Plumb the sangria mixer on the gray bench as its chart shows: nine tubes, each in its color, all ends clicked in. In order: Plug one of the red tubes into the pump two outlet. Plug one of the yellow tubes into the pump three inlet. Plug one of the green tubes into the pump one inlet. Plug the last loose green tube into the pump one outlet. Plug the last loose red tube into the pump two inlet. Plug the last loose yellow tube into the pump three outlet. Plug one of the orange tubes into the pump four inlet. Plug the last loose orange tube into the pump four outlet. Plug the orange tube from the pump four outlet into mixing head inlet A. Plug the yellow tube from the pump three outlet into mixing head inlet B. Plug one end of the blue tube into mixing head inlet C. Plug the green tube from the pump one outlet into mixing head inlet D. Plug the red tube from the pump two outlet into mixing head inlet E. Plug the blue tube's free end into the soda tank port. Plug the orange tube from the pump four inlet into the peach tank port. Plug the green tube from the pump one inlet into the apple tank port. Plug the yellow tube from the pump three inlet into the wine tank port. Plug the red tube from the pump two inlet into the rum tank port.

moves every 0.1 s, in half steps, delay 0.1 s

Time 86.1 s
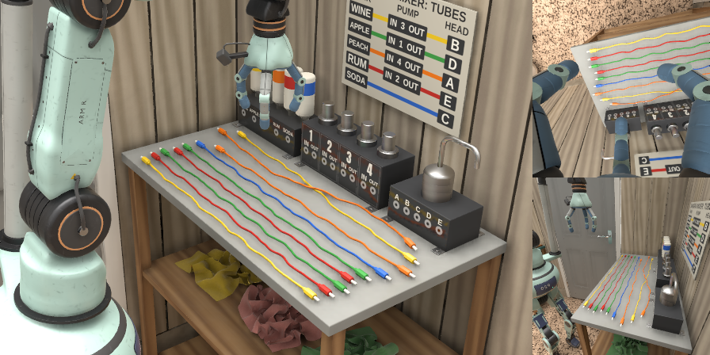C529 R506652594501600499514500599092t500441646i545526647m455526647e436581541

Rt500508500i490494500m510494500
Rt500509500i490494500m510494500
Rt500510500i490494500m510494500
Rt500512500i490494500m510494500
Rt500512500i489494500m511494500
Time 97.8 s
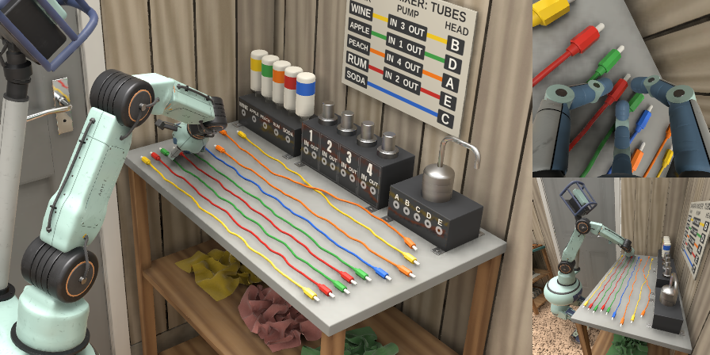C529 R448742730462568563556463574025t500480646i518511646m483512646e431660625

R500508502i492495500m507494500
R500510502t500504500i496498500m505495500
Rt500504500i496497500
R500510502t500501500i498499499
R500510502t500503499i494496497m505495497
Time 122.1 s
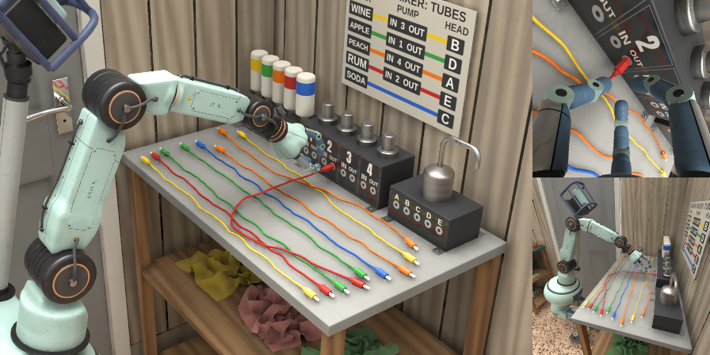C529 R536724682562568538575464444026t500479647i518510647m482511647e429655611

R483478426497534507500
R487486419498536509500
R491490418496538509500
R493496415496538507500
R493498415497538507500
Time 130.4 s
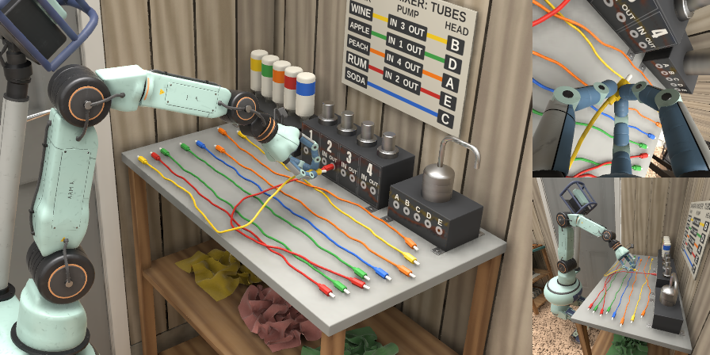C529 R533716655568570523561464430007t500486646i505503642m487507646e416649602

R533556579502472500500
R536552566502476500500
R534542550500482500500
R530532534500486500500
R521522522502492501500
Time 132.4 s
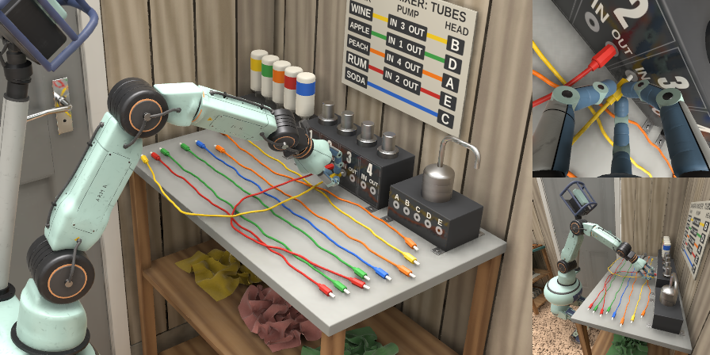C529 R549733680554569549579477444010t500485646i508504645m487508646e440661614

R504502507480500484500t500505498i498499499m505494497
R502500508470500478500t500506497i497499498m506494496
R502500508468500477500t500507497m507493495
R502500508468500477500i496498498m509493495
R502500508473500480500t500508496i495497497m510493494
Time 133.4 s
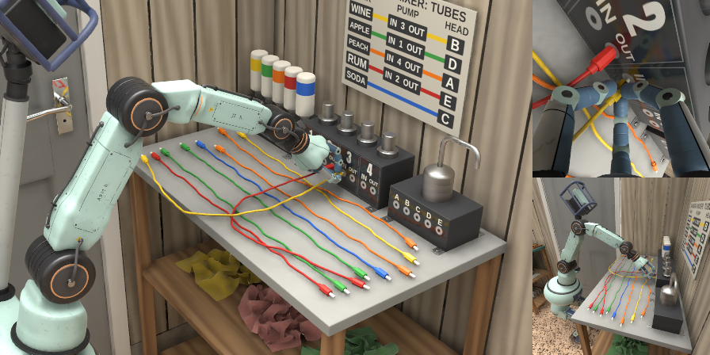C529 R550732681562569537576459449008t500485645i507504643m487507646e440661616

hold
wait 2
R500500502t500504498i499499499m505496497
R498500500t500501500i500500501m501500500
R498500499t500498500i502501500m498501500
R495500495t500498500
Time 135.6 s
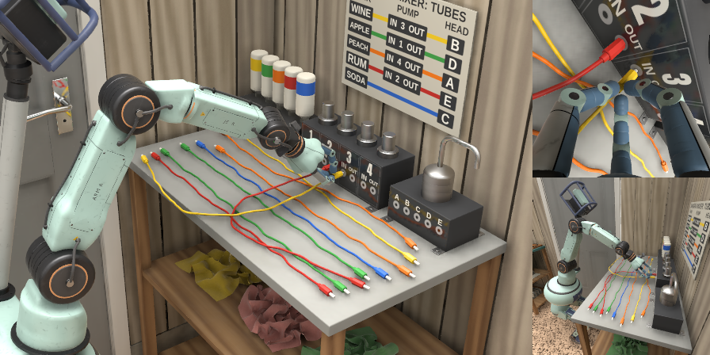C529 R545732678560569542578464449006t500490647i510506647m490506647e436658613

Ri495497500
Rt500506499i495497500m502499499
R500500500t500501499i494496499
Rt500504498i496497498m505497498
Rt500509495i490494493m511493494
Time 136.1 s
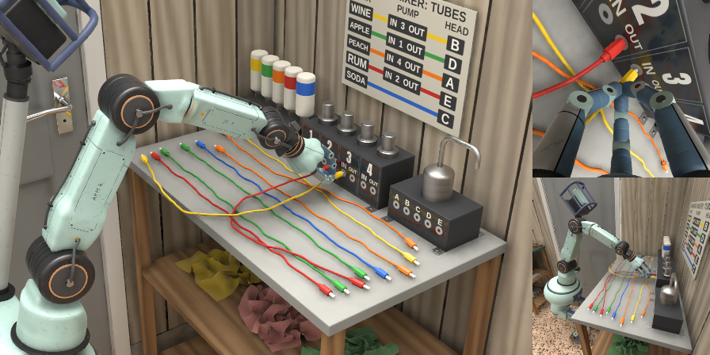C529 R545732678560569542578464449000t500493648i507504649m492505648e436658613

hold
hold
hold
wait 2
R502502501504500501500
R504500501507500503500
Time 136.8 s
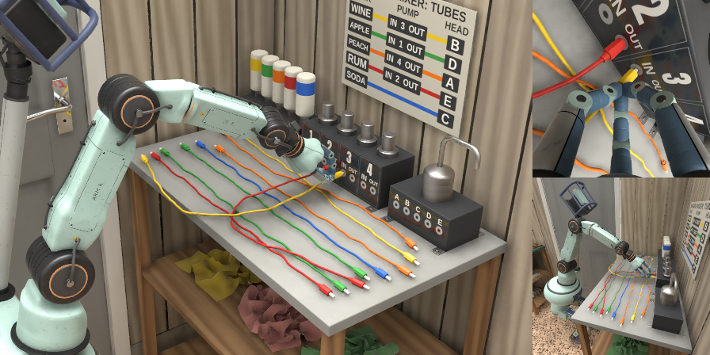C529 R545732678560569542578464449000t500494647i506504648m494504648e436658613

R507500503507500504500t500509496i490493494m511494494
R510498506507500504500t500510495i489493493m512493493
R514498509505500503500t500509496i490493494m511494494
R519498512500500500500t500510495i489493494m513494493
R518498514490500494500t500511495i488492493m514493492
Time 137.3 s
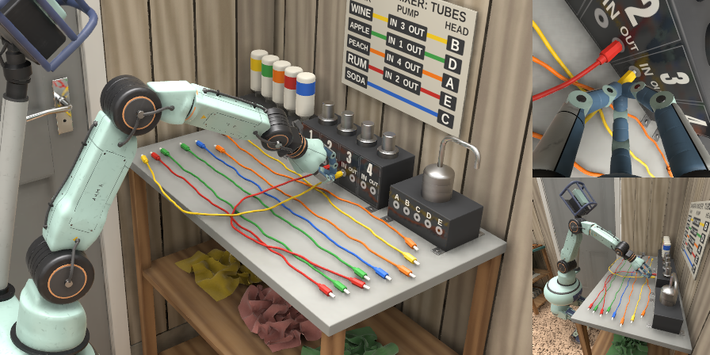C529 R546732678557568546579470447000t500493648i505504647m492503648e437659613

R516498517482500486500t500513494i488492492m516492491
R516500517479502482500t500514493i487492491m517492490
R514502515482502484500
R515502511499500494500t500510495i492494494m513494493
R516502507514500507500t500509495i492494495m512495493
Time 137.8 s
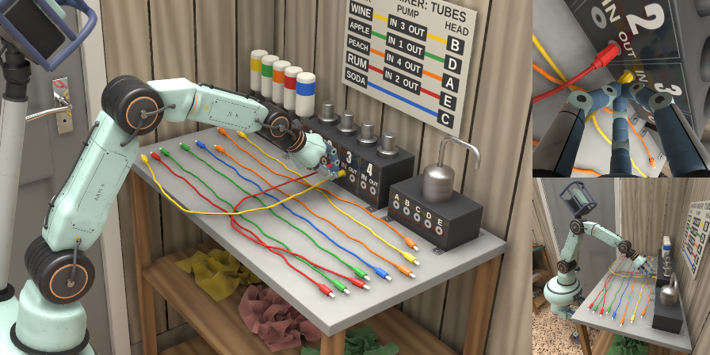C529 R547731680564569535575455452000t500493648i504504647m491503649e438660615

R509500502516500509500
R501498498511500504500
R500498498506500501500
Rt500510495i490493494m514493493
Rt500511495i489493493m514493492
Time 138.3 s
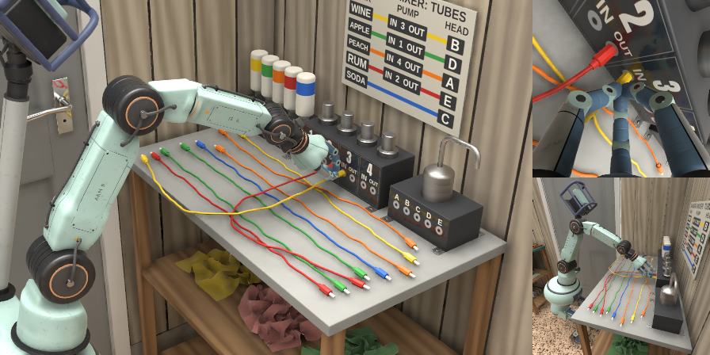C529 R548730679560568541577463449000t500494648i505504647m492504648e438659614

Rt500509496i492494495m511494494
Rt500508496
R498500500t500502497i497497496m506497495
R496498499t500492499i506502499m496503498
R493496496t500486499i512506499m490506498
R490492492t500486500i512506500m489507500
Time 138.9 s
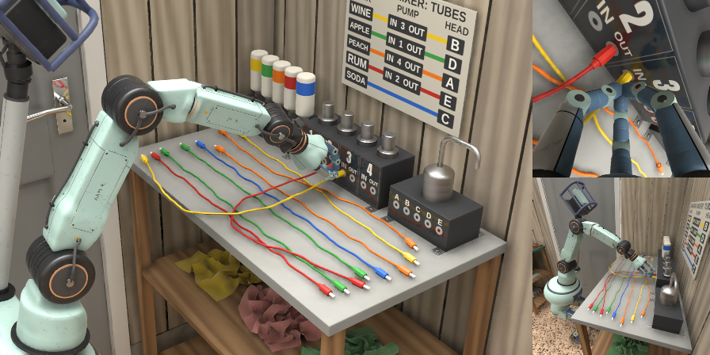C529 R547730679560568542577463448000t500493647i506505647m493504648e437659614

R485486489t500491500
R480480484
R477476479500506502500
R477474472499512502500
R479474464497516503500
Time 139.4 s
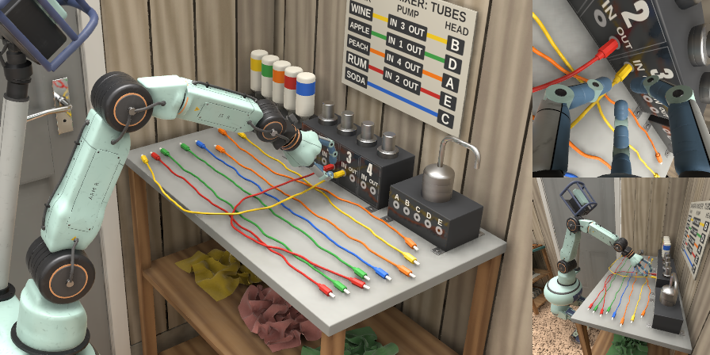C529 R543726676561568541577464447026t500479646i518510647m482511647e432656611

R481476455497522505500
R487480445497530507500
R492486438496534507500
R498490437496536507500
R500492436497536507500
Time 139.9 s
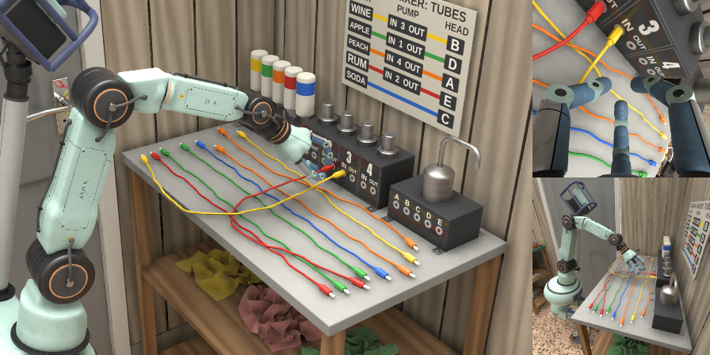C529 R539720664565571527566465434026t500479646i518511647m481511647e424652606

R504498437497536507500
R506500437497538507500
R507500441499538504500
R507502443499536504500
R509502440499536504500
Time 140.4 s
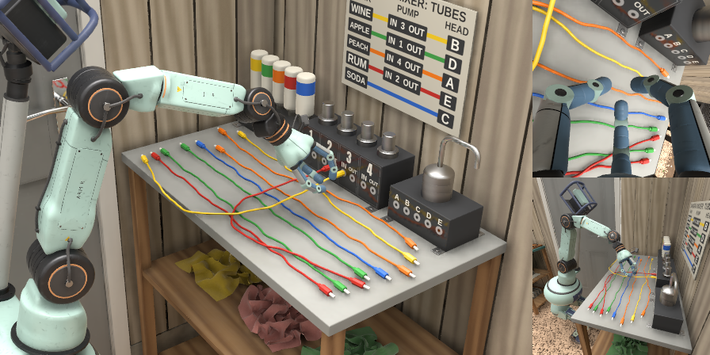C529 R539719646566575504542468415026t500479646i518511647m481511647e422651605

R511504440499538502500
R509504442498538500500
R510506444498538499500
R510506446500536498500
R511506448500536498500
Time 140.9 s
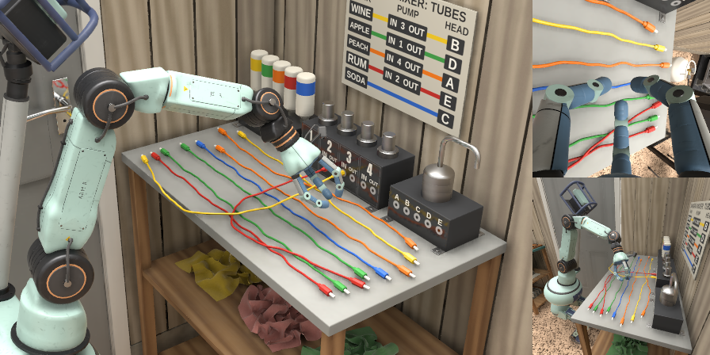C529 R541720628561576479508468406026t500479646i518511647m481511647e426652606

R510506446497536497500
R513508448495536495500
R513510448495536495500
R515514449495536495500
R517518451495536495500
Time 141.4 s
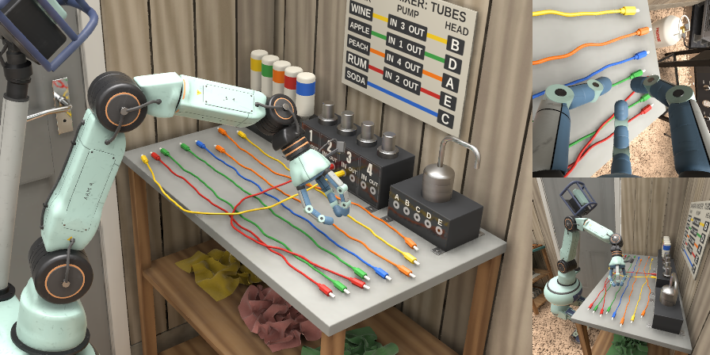C529 R544722613553574458475467409026t500479646i518511647m481511647e432655608

R519524450493536496500
R522532454493532496500
R524538460493528496500
R522538470495520497500
R519534483498510499500
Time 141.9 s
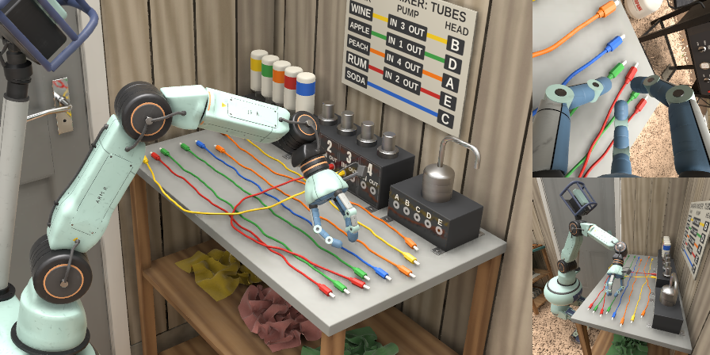C529 R549729599540569440447464423026t500479646i518511647m481511647e444662611

R511520493500504498500
hold
R500500500500500500500
hold
R500502498
R506506488
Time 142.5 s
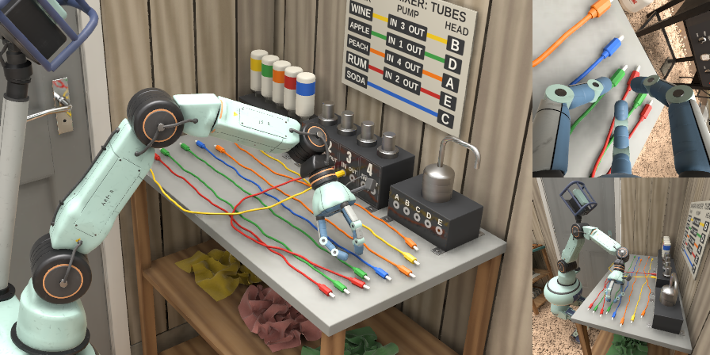C529 R552734597537568437443464426026t500479646i518511647m481511647e449665612

R512508479
R515514476
R512518481
R507520488
R503520495
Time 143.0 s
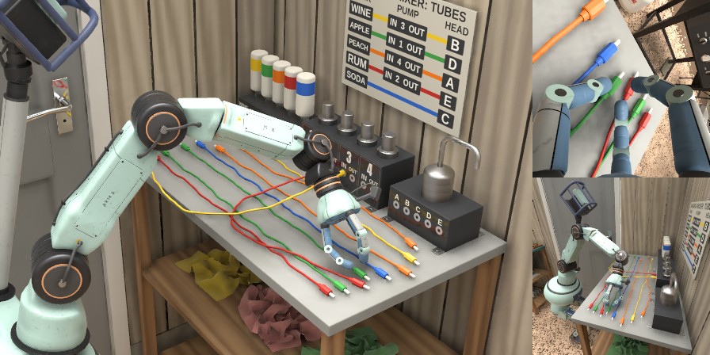C529 R554736592537568437443464426026t500479646i518511647m481511647e451666611

R501518498
R500514500
R500508500
R500504500
hold
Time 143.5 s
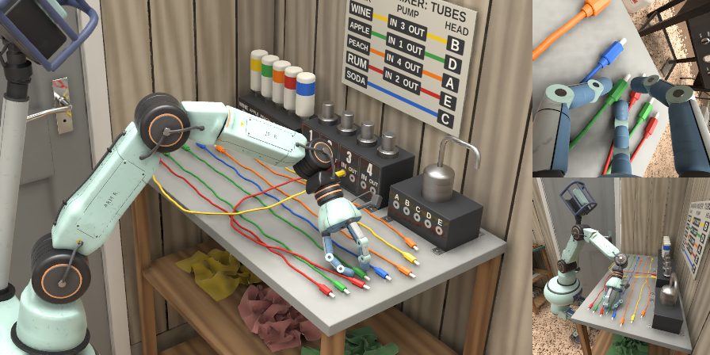C529 R555741591538568437443464426026t500479646i518511647m482511647e452667611

hold
R500506500t500509501i496497500m505497500
R500508500
R500508500t500504501i496497500m505496500
R500506498i495498500m500498500
R500508498t500501500i497499500m501497499
Rt500505498i496498498m505495497
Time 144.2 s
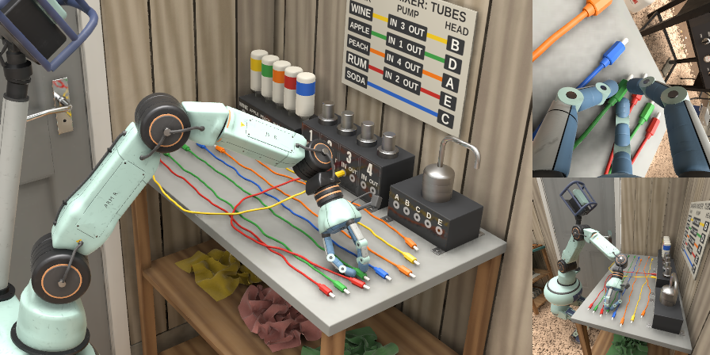C529 R555742592538568437443464426015t500487647i514508647m486510647e452667611

R500510498t500508497i493496495m509493495
Rt500509496i491495494m511490493
hold
R500504498
R500494498i496498498
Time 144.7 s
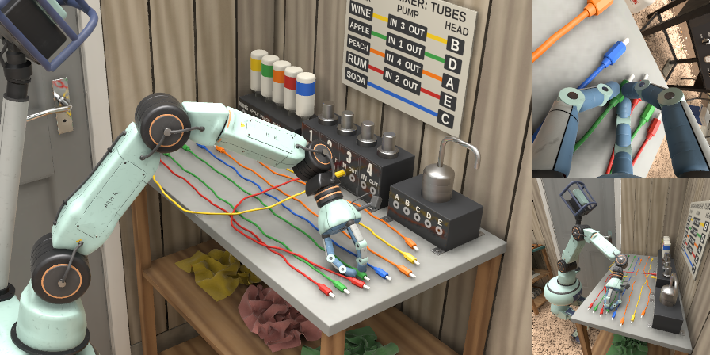C529 R555742592538568437443464426008t500490646i508505643m488511646e452667611

R500484498
R500470498t500506497i499500500m508490495
R500464500t500505497i502501501m507491496
R500468500
R500478500m507491496
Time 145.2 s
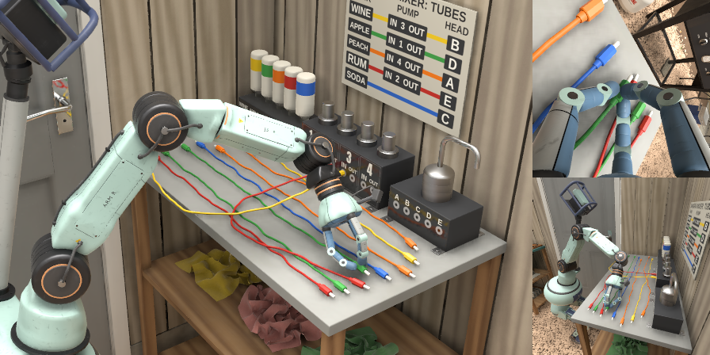C529 R555736591538568437443464426007t500489646i507504643m487510646e451666611

R500488500t500505498m504492497
Rt500504498i502501501m503493497
hold
Rt500504498
hold
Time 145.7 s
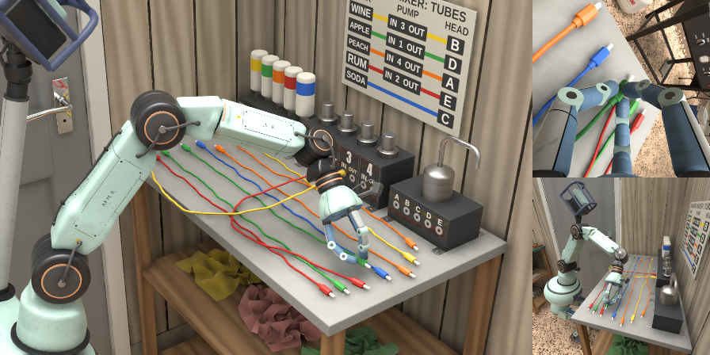C529 R555733591537568437443464426010t500488646i509505644m486509647e450666610

R499498502500498500500
R494484510500492500500
R488466517500484500500
R481452525500476500500
R477444532500472500500t500505498i499499500m505494497
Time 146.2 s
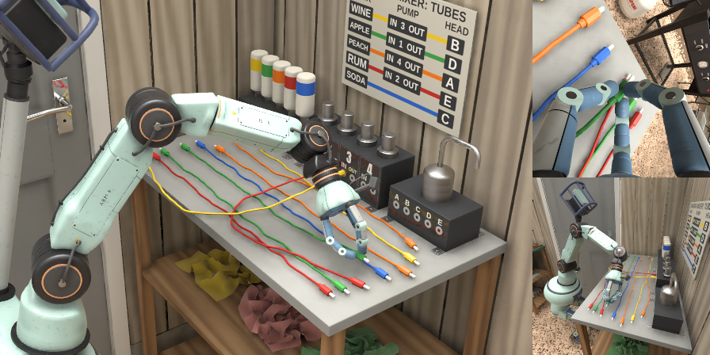C529 R554731593540568439446464424010t500488646i509506644m486509647e447663610

R473438543500468502500
R469440552500466502500
R468444557500464500500t500506498i499499499m506493497
R467450563500464500500t500507497i498499499m507493496
R467458569500464502500i497498498m509492495
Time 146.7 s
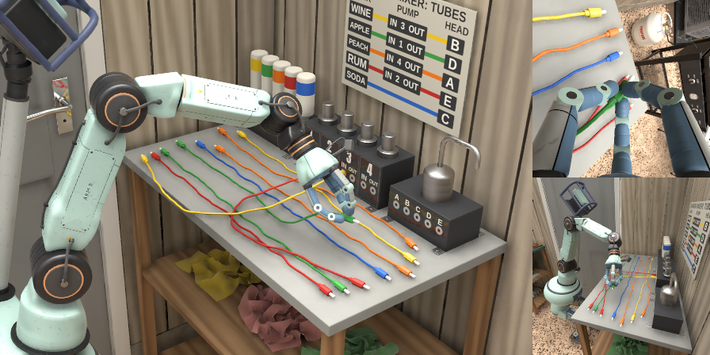C529 R547716605556568453470463412010t500488646i509505644m486509647e430654607

R466466574500464502500t500508496i496498498m510491494
R463474578502464500500t500509496i496498498m511490494
R460480585502464500500m510490494
R462488591500464502500i498499499
R462496593500466502500
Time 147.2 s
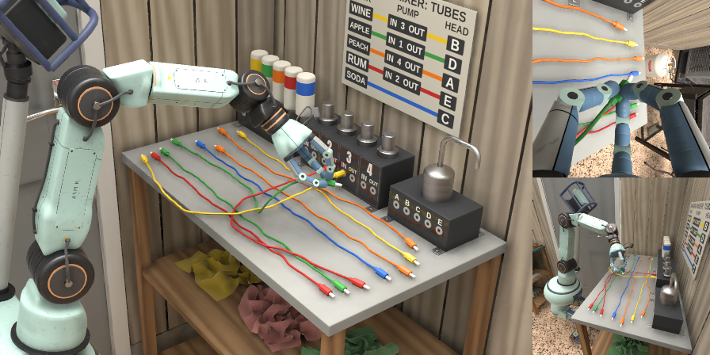C529 R538706625568568474501463407007t500489646i506503643m487510647e417650603

R464504593500466502500
R464510593500468502500
R464516593500470502500
R464522593502470500500
R466526594502470500500
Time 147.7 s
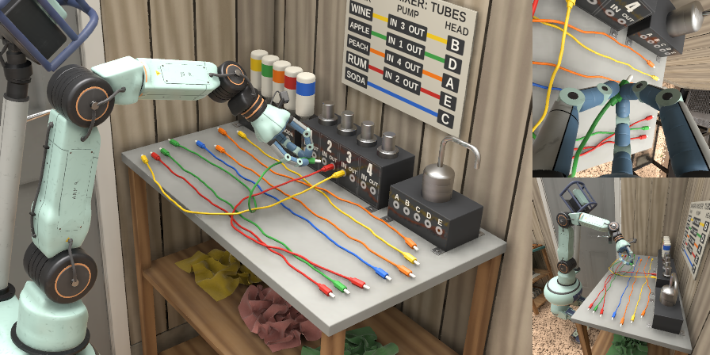C529 R527706654572569497533462413007t500489647i506503643m487510647e415649601

R470530591500470502500
R472534593499470502500
R476536592500472500500
R480542593500472500500
R486544590500472500500
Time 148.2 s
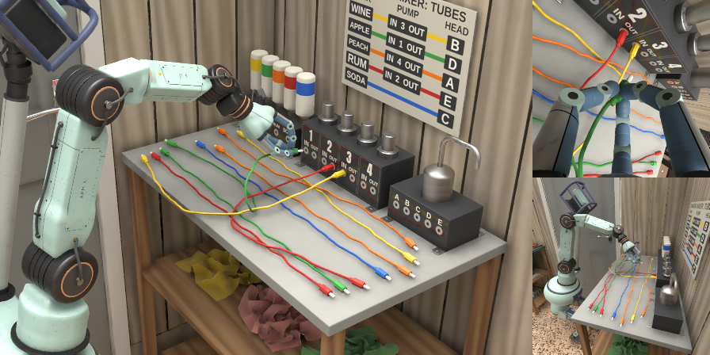C529 R520713678571569515553462425007t500489647i506503643m487510647e419651606

R494550588500472500500m509489493
R505552583500472500500
R517550572500476500500
R523542556502480500500
R525532537502486500500
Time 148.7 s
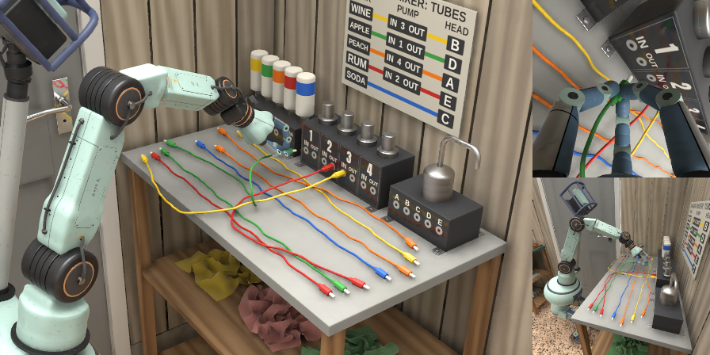C529 R518728704564570532571461442006t500489647i506503643m487510646e428656618

R521520520500490500500
R512510507t500508496i501501500m507490495
R504504501t500506497i503502502m505491497
hold
Ri502501501m505492497
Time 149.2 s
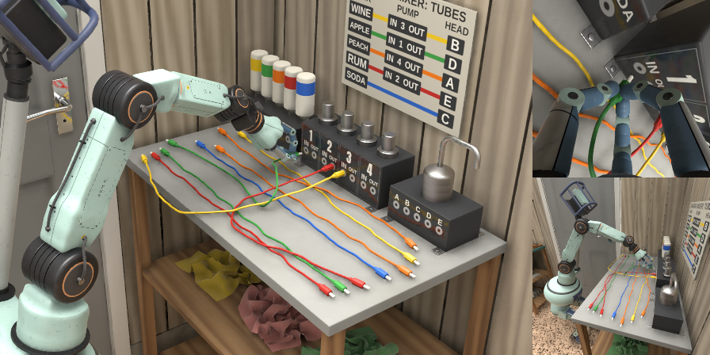C529 R523733709561570537576461448007t500489647i507504643m487510646e432660622

Rt500505498i502501501m505493497
hold
hold
R505498505503502495500
R508496508506502490500
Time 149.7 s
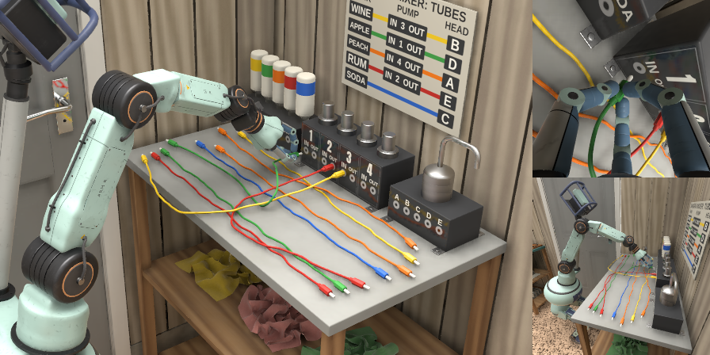C529 R523733709561569538576461448010t500488647i509505645m486510647e432660622

R509498510504502493500
R508500508504500499500
R510502506510500506500
R511500504519500512500
R511500502524500517500
